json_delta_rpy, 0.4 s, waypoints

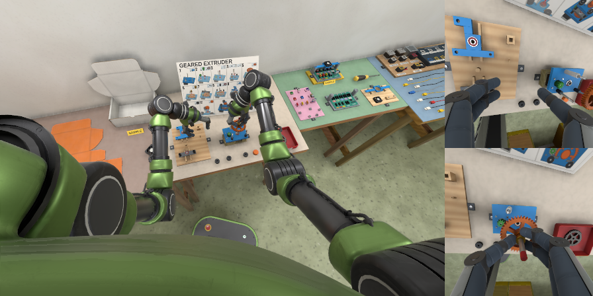R 586 51 149, 4 -5 -100, 59 -81 6, 5, tips 0 -12 145, 12 10 146, -12 10 146. L 524 222 128, 11 -22 -97, 44 -87 24, 60, tips 0 39 145, 12 -38 146, -12 -38 147. Base. Head 13 63. Camera 96 15 861, 44 10 -89, 22 -98 0

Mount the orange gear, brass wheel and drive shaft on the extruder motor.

{"right": {"position": {"x": 0.5, "y": -0.9, "z": -22.5}, "rotation": {"roll": 0.5, "pitch": -0.3, "yaw": 2.5}, "grip": 0.00, "thumb": {"thumb_x": 0.0, "thumb_y": 5.6, "thumb_z": -2.4}, "index": {"index_x": 0.0, "index_y": -4.3, "index_z": -1.7}, "middle": {"middle_x": 0.0, "middle_y": -5.6, "middle_z": -2.4}}, "left": {"position": {"x": 0.0, "y": -0.1, "z": 0.0}, "rotation": {"roll": 0.1, "pitch": 0.0, "yaw": 0.0}, "thumb": {"thumb_x": 0.0, "thumb_y": 0.3, "thumb_z": 0.0}, "index": {"index_x": 0.0, "index_y": -0.1, "index_z": -0.1}, "middle": {"middle_x": 0.0, "middle_y": 0.3, "middle_z": 0.0}}, "base": {"forward": -0.1, "left": -0.1, "turn_left": 0.0}}
